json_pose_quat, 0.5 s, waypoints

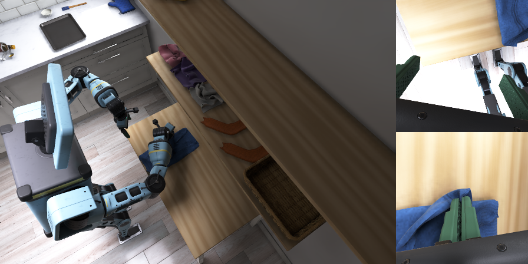R 588 80 860, 40 39 -83, 83 23 51, 2. L 375 168 979, 7 -2 -100, -46 -89 -2, 110. Base. Camera 322 -699 2236, 26 43 -87, 85 -53 -1
{"right": {"position": [0.588, 0.080, 0.860], "rotation": [0.056, 0.550, 0.782, 0.288], "gripper": 0.002}, "left": {"position": [0.375, 0.168, 0.979], "rotation": [0.000, 0.971, -0.239, 0.034], "gripper": 0.110}, "base": [0.000, 0.000, 0.000]}

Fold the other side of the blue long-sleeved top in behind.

{"right": {"position": [0.624, 0.049, 0.841], "rotation": [0.058, 0.630, 0.715, 0.299]}, "left": {"position": [0.377, 0.151, 0.976], "rotation": [-0.001, 0.978, -0.204, 0.034]}, "base": [-0.001, 0.001, 0.001]}
